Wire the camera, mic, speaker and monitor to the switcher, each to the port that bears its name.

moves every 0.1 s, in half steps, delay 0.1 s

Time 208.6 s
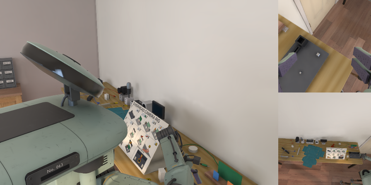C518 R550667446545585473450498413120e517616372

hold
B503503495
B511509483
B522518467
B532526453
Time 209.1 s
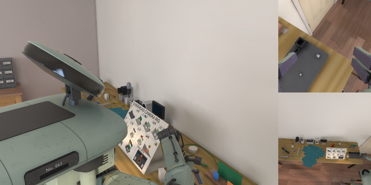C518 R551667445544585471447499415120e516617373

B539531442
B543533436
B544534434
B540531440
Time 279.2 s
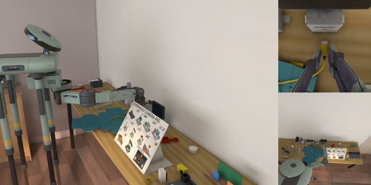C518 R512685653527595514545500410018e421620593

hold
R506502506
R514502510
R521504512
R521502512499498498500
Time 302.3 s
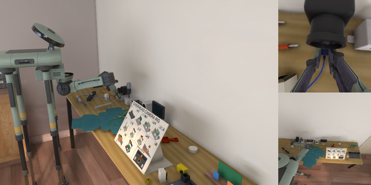C518 R448685798545585526552499415018e441617695

R518502509501500497500
R510500505499500503500
R503500501499500503500
R497500499
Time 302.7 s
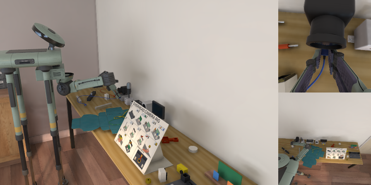C518 R448685798543586525552499415018e441617695

hold
R497500499
hold
hold
R497500499499500503511
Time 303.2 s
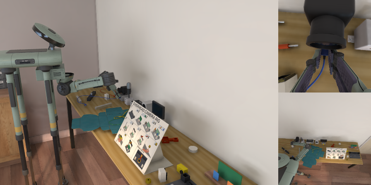C518 R448685798544586526552499415018e441617695

hold
R497500499500500500500
hold
hold
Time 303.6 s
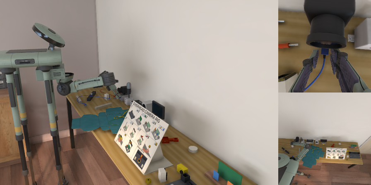C518 R448685798543587526552499415029e441617695

hold
R490486495500500500471
R480472490
R464460483500504500500
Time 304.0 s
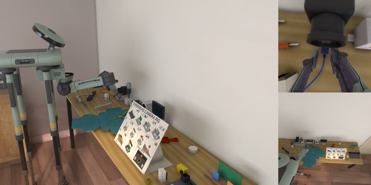C518 R447684797543587526552499415029e441617695

R448452480501512502510e488462502
R431452478499530503500e497472529
R418458478498550505500e509490562
R415472481499562504500e508484584
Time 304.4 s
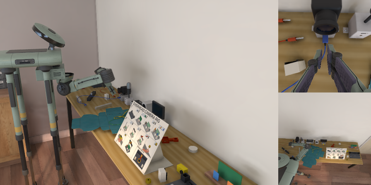C518 R437675793545587521543500410015e439611696

R417482482501566504500e499470594
R420488484501568504500e494470591
R423494487502570506500e491474588
R428498489503570508500e489482578
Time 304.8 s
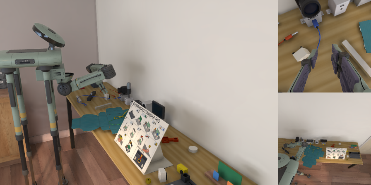C518 R419670789547588500498502400034e439606713

R428500489501570508500e489486570
R430502489499568509500e489492559
R430504489499568509500e488490549
R428508489503568508500
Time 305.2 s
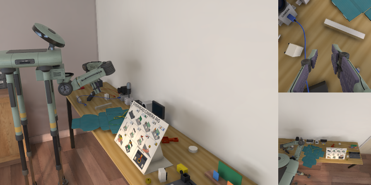C518 R404670786537591480450501414034e437603728

R424512489505568507500
R423514485504564505500
R422520483503558503500e499510526
R429526480503548503500e506528523
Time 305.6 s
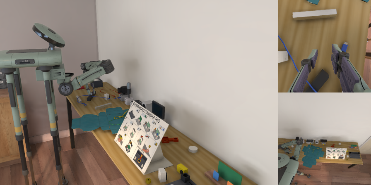C518 R388672783520593468415500448034e434602735

R445530481503534503500e506528517
R462530484503518501500
R479528484501506502500
R492518490
